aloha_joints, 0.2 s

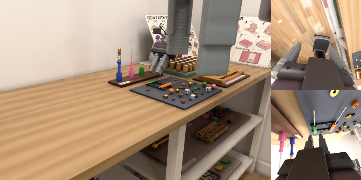R joints 64 73 14 78 57 48 20, 347 -461 56, 46 47 -75, -70 71 1, 22. L joints 1 27 23 92 0 37 -1, 470 197 254, 0 0 -100, 0 -100 0, 94. Torso joints 840. Base. Camera 576 457 303, -15 -93 -33, -99 15 3
[0.025, 0.475, 0.400, 1.614, 0.001, 0.654, -0.025, 1.00, 1.120, 1.272, 0.240, 1.361, 0.988, 0.841, 0.353, 0.23, 0.840, 0.000, 0.000, 0.000]

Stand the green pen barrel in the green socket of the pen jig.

[0.025, 0.466, 0.420, 1.600, 0.001, 0.657, -0.025, 1.00, 1.148, 1.318, 0.155, 1.472, 1.138, 0.839, 0.258, 0.23, 0.841, 0.000, 0.000, 0.000]
